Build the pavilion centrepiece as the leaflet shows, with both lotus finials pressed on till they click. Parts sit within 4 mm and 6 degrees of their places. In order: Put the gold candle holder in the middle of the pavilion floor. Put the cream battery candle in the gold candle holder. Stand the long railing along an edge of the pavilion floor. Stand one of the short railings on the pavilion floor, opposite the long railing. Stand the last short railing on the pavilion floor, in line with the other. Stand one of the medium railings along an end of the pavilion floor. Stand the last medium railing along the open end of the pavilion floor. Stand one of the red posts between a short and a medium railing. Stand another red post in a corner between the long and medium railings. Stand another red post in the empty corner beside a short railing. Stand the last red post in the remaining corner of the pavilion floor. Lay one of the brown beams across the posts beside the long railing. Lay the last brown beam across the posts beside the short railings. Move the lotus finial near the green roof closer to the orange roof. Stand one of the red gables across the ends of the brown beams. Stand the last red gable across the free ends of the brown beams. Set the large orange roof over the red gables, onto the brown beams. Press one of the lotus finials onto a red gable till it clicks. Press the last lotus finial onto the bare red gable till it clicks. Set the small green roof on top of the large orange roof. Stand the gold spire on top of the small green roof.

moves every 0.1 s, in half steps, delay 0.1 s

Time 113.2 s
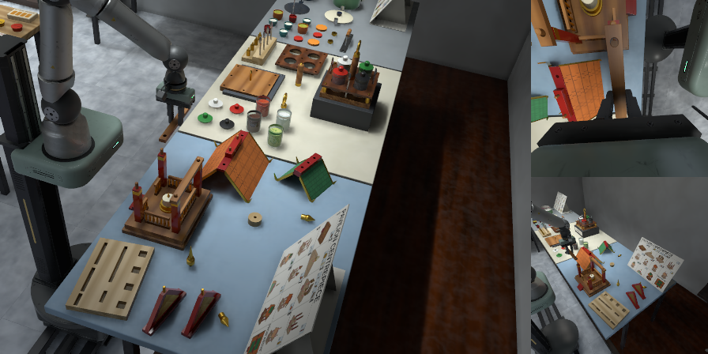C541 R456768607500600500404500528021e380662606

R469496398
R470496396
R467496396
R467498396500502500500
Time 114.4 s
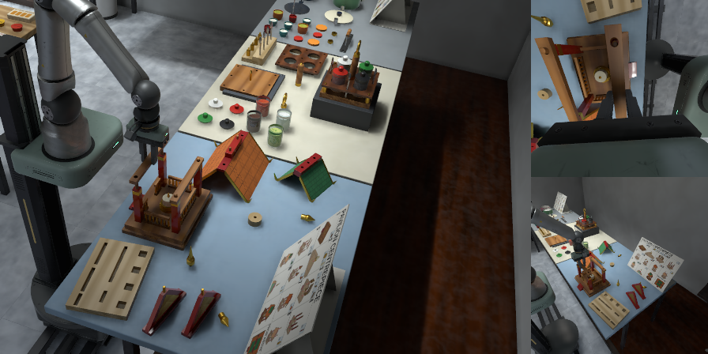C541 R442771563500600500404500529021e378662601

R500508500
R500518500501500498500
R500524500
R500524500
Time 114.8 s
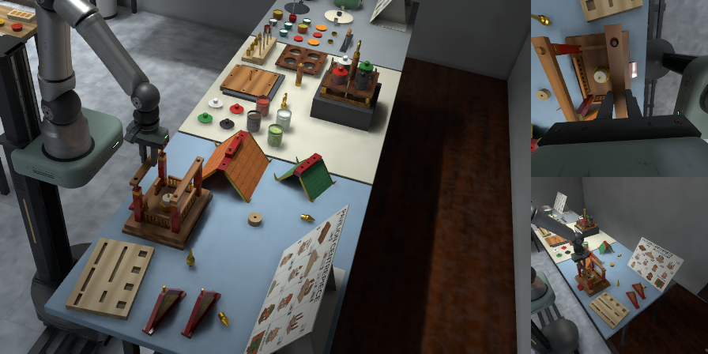C541 R442774563501600501404500529021e379662601

R500526500
R500526500
R500518500
hold
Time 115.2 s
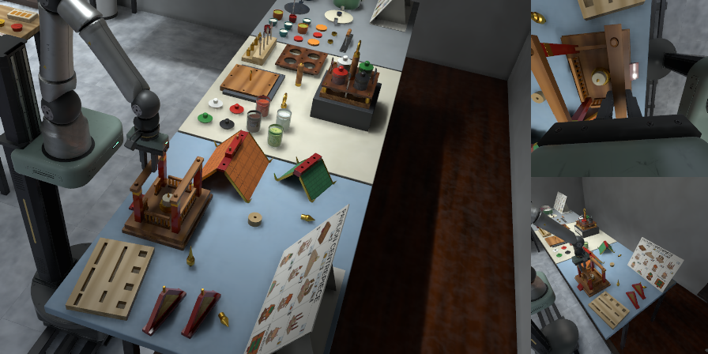C541 R442779563501600501404500529021e382663598

hold
hold
R500500500502500501515
hold
hold
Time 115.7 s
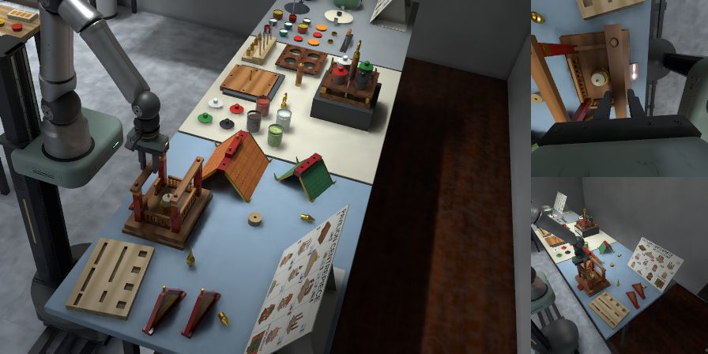C541 R442779563500600501404500529036e383663598

hold
R500488500
R500466500
R513452500498494499500
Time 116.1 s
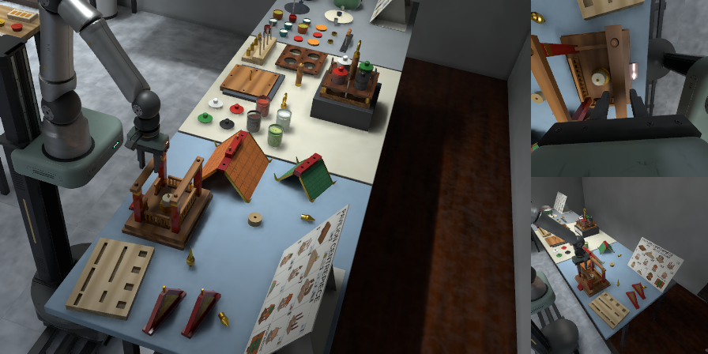C541 R442777563500600501404500529036e382663598

R537450500497486500500
R565466497494478500500
R586490497493472502500
R598504496492468501509
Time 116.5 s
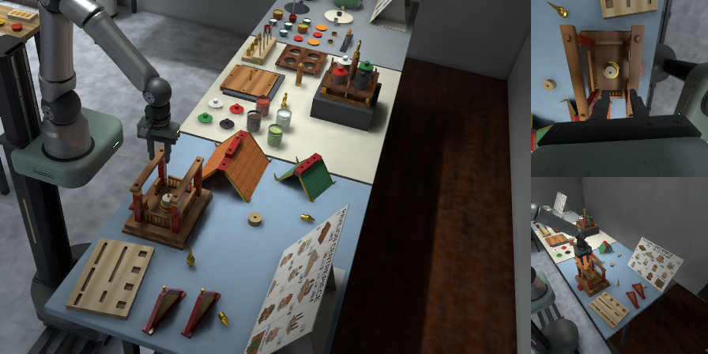C541 R453769563500600498401501517036e382662599

R600510496492466501500e571520463
R600510496492464501500
R602510494491464498500
R602514497491466498500
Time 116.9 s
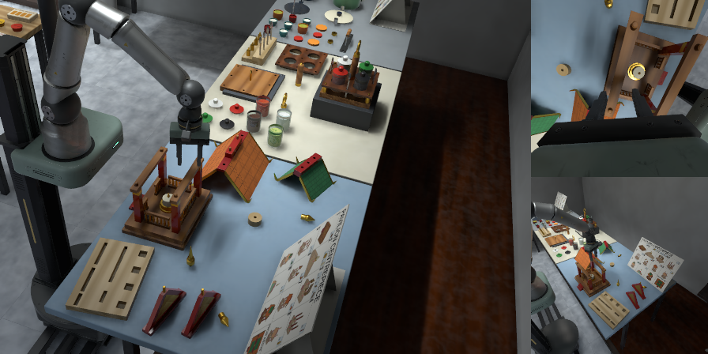C541 R475770562500600492400499491045e398667592

R599522497491466498500
R600532496493466496500
R598540496494466495500
R596542498492468494500
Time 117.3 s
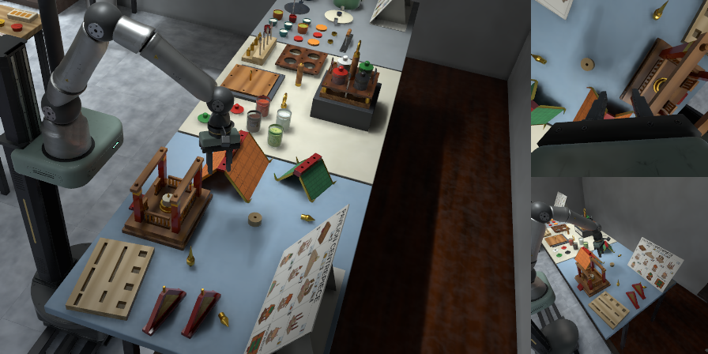C541 R497776561505599487406500465045e414674587

R599544497492468494500
R599544497492466494500
R598544496494466492500
R596542498494468492500
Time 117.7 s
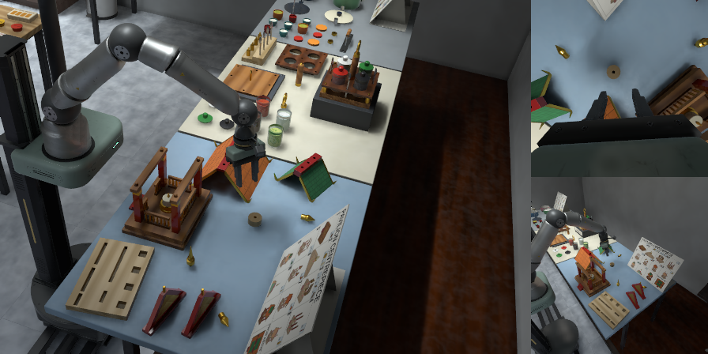C541 R518786561512598484418501443045e429686583

R598542499494468492500e561570481
R601544499494466492500
R599544495494466492500
R598542499492466494500
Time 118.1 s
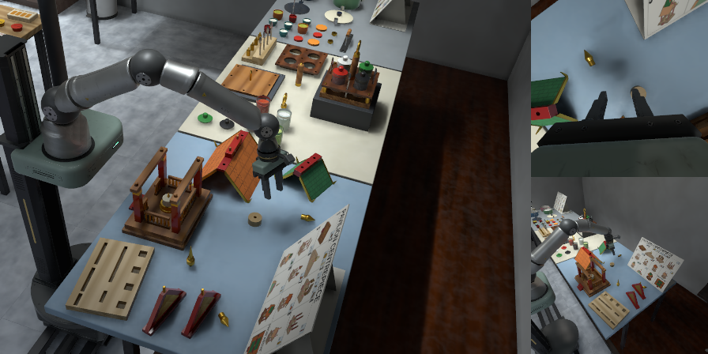C541 R540795561521596484435501424045e443702579

R599542500492468494500
R595544499495468493500
R589544500496470492500
R567540499495478493500
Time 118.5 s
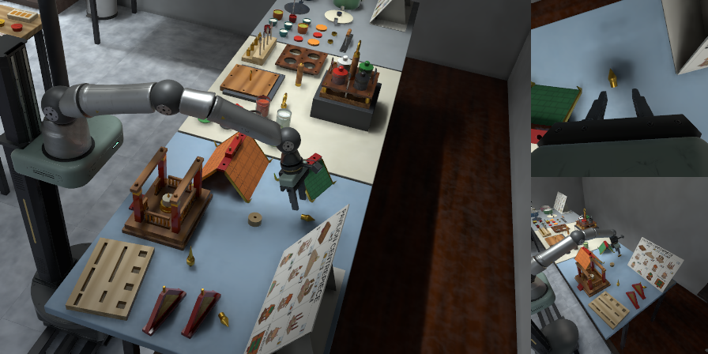C541 R561804561528595486455500411045e455724579

R534538500
R510528498500496497500
R503512497
hold
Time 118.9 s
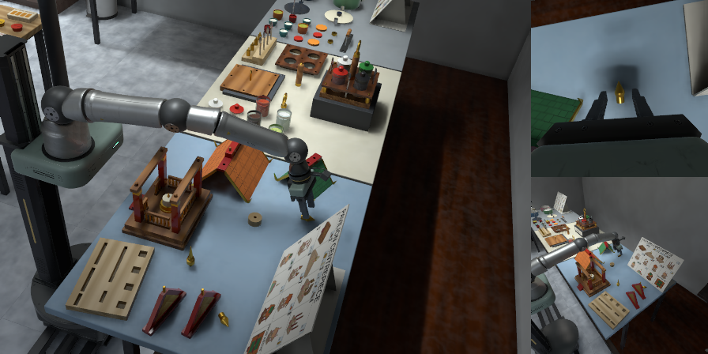C541 R567811561531594487462500408045e461741581

hold
hold
R502516501
R502534501
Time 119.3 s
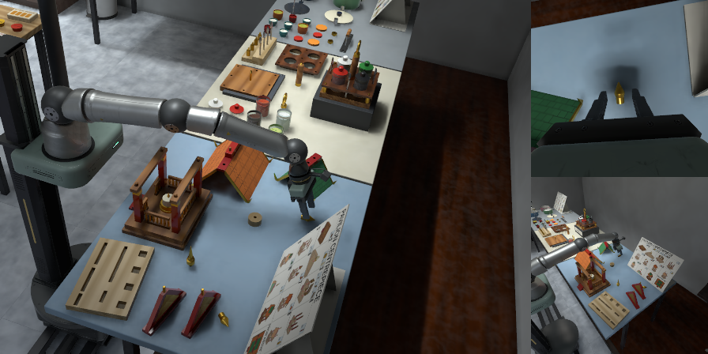C541 R567812561532594487462500408045e460741581

R502538501
R500528500
R500516500
R500508500
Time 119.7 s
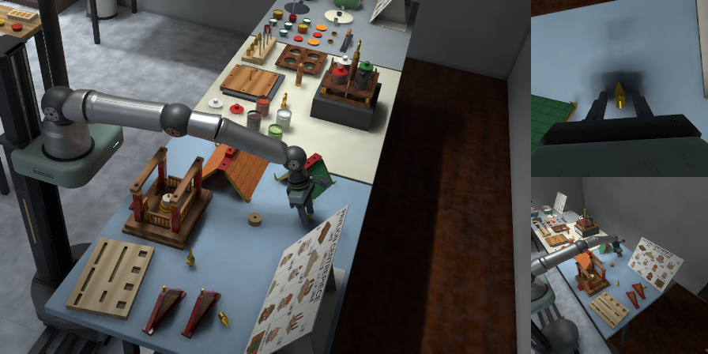C541 R568819561532594487462500408045e461745581

hold
R500502500
R500500500500500500460
R500500500500500500460
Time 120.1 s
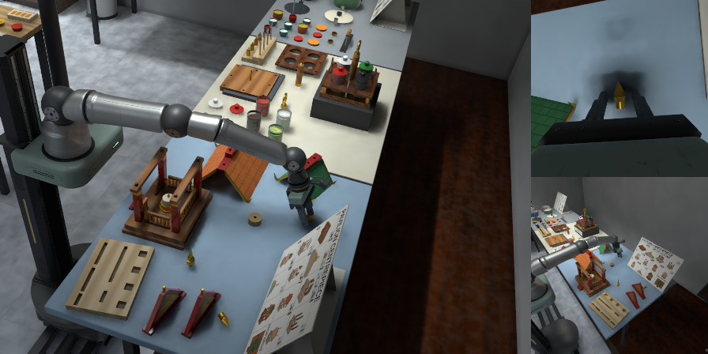C541 R568819561532594487462500408041e461746581

R500500500500500500475
hold
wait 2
R500480500
R497462503
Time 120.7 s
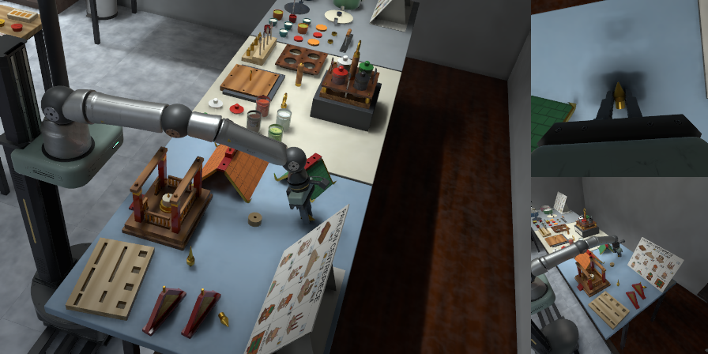C541 R568819561532594487462500408021e461746581

R477460517
R455474535
R437480544500502500500
R426488550e461396503
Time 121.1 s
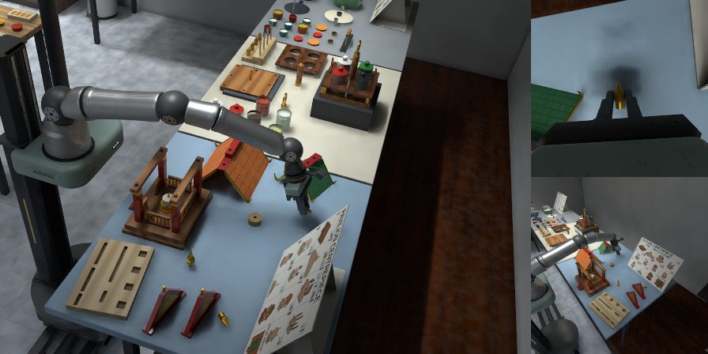C541 R563812565532594487462500408021e458730580

R426496553
R433502548
R453514534
R477524515
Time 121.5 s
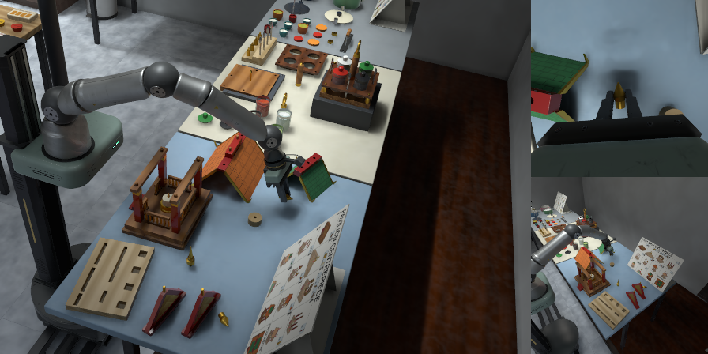C541 R548811576532594487461500408021e450711583

R493520505
R499510502
R499502502
hold
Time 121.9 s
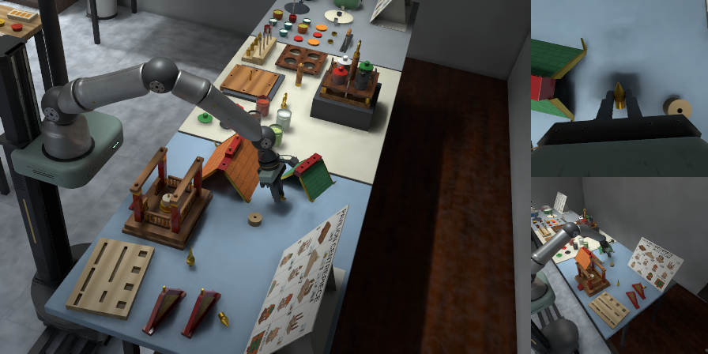C541 R544814578532594487461500408021e450710584

hold
R500510500
R500524500
R500526500
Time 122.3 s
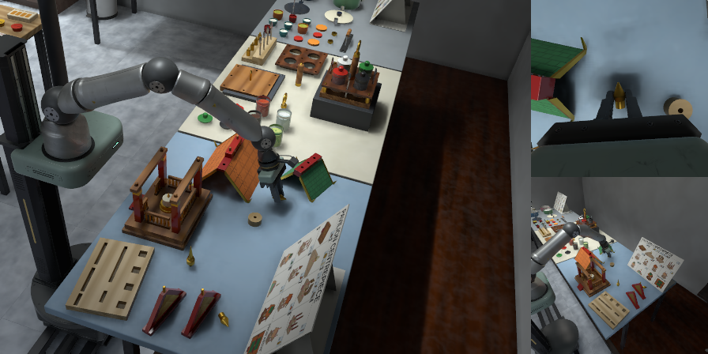C541 R544815578532594487461500408021e450710584

R500518500
R500510500
hold
hold
